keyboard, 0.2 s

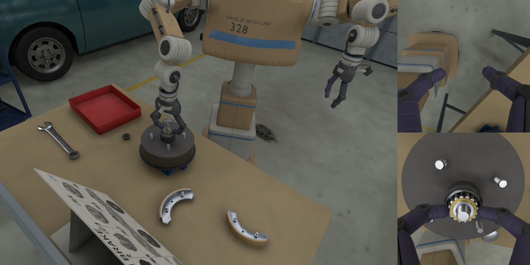R -62 609 702, 0 100 0, -91 0 41, 34, tips 0 -26 130, 0 25 130. L 537 487 802, 0 100 0, -5 0 -100, 50, tips 0 34 145, 0 -33 146. Base. Camera 744, 5 65 76, 100 -8 0

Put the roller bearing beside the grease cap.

R> a2 r31 w3 x16
